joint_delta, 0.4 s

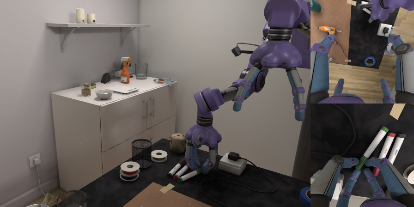R joints 41 -1 51 36 -112 150, 708 -249 769, 0 0 -100, -38 -92 0, 29, tips 0 -29 179, 23 2 179, 0 20 179, -21 0 179. L joints 72 -23 38 50 -144 139, 737 -19 1087, 0 0 -100, -46 -89 0, 195, tips 0 110 179, 110 0 179, 0 -110 179, -110 0 179. Camera 1513 238 1306, -70 -65 -29, -68 73 2

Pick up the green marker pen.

R500500495499504498491t500500500i491498500m500491500r501500499 L501500499499501499500
